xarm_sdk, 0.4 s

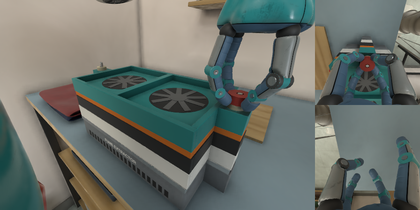R 398 -115 229, 0 0 -100, 80 -61 0, 20, tips 0 -20 123, 75 0 122, 0 14 124, -32 0 123. L 338 122 167, -3 0 -100, -58 -81 1, 22, tips 0 18 123, 18 0 122, 0 -18 122, -18 0 122. Base. Head 47 27. Camera 140 67 244, 61 65 -45, 73 -68 0
right.set_servo_cartesian([397.9, -115.1, 228.5, 179.9, -0.2, 52.7])
right.set_gripper_position(135)
right.move_thumb(0.0, -19.6, 123.2)
right.move_index(75.4, 0.0, 122.0)
right.move_middle(0.0, 13.9, 123.6)
right.move_ring(-31.7, 0.0, 123.1)
left.set_servo_cartesian([338.3, 121.8, 167.5, 179.2, 1.2, -35.6])
left.set_gripper_position(151)
left.move_thumb(0.0, 17.6, 122.9)
left.move_index(18.1, 0.0, 122.2)
left.move_middle(0.0, -18.2, 122.1)
left.move_ring(-17.7, 0.0, 122.4)
base.move(0.0, 0.0, 0.0)
head.move(47.0, 26.9)

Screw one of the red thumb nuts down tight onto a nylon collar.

right.set_servo_cartesian([397.7, -115.1, 228.7, 179.9, -0.2, 52.7])
right.set_gripper_position(139)
right.move_thumb(0.0, -19.7, 123.1)
right.move_index(75.0, 0.0, 122.2)
right.move_middle(0.0, 14.0, 123.3)
right.move_ring(-31.6, 0.0, 123.1)
left.set_servo_cartesian([338.0, 121.7, 168.0, 178.9, 1.3, -40.8])
left.set_gripper_position(50)
left.move_thumb(0.0, 0.2, 113.2)
left.move_index(-4.6, 1.0, 109.4)
left.move_middle(0.0, 5.5, 108.4)
left.move_ring(5.8, 1.0, 107.8)
base.move(0.1, 0.0, 0.0)
head.move(46.8, 27.0)
